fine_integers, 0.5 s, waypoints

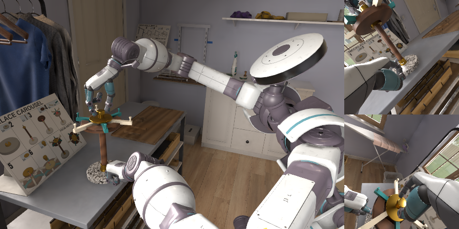R 811 -39 1114, 1 1 -100, 85 53 1, 17, tips 14 32 153, 30 84 155, 9 55 88. L 740 68 830, 20 -16 -97, -76 59 -26, 0, tips 45 -96 117, 40 -136 150, 8 -50 80. Base. Camera 539 864 1469, 0 -93 -37, -100 -1 4
81134,-3860,111418,15155,27453,149,1743,1423,3209,15341,2964,8441,15496,905,5544,8783,74040,6765,83003,-13222,27048,-3599,0,4454,-9575,11676,4008,-13640,14961,775,-4994,7992,0,0,0

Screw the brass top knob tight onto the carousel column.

81287,-3880,111337,15166,27461,134,39,1131,5349,15273,3553,6367,15198,904,5534,8740,73971,6872,81917,-13425,27167,-2904,0,4452,-9544,11751,3994,-12219,15429,778,-4989,7963,12,-2,-6
